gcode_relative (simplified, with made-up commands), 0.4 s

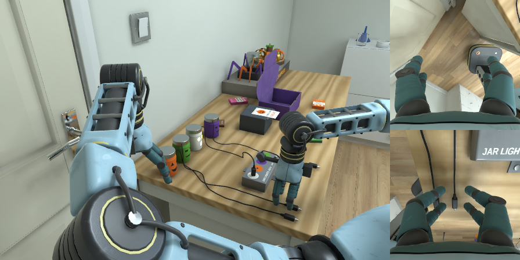R 387 47 31, -1 -1 -100, 75 -66 0, 34, tips 18 -24 131, 19 25 131, -19 26 131, -19 -26 131. L 363 439 192, 0 0 -100, 0 -100 0, 112, tips 19 66 131, 19 -66 131, -19 -66 131, -19 66 131. Base. Camera -151 411 576, 86 -18 -47, -21 -98 -2

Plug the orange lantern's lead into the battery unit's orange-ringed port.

T1 G91 G1 X0.6 Y0.2 Z-8.9 A0.0 B0.0 C0.0 S19.0
T1 M100 (thumb) 0.0 5.9 0.0
T1 M100 (index) 0.0 -5.4 0.0
T1 M100 (middle) 0.0 -5.4 0.0
T1 M100 (ring) 0.0 5.4 0.0
